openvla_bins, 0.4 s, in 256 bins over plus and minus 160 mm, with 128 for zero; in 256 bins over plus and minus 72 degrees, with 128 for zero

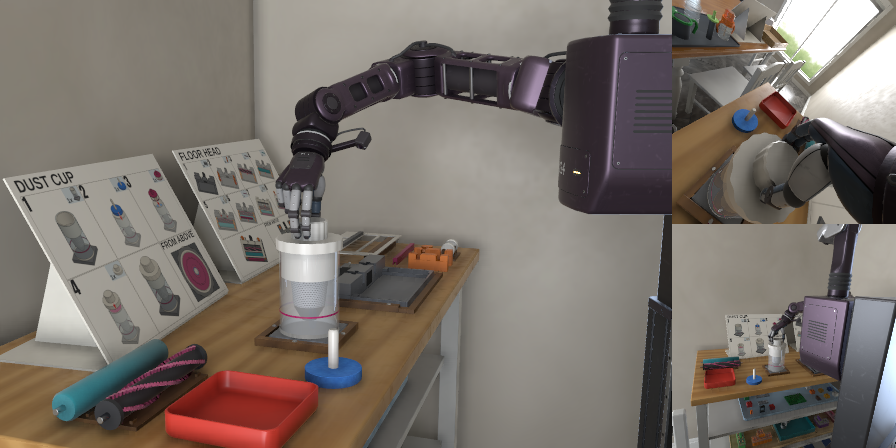R -43 5 1125, 0 98 18, -29 17 -94, 49, tips 13 7 105, 20 69 105, 6 68 105, -9 36 47, -18 35 43. Base. Camera 381, 0 -98 -18

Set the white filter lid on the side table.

128 127 127 128 54 114 107 128 128 128 128 128 128 128 128 128 128 128 128 128 128 128 128 128 128
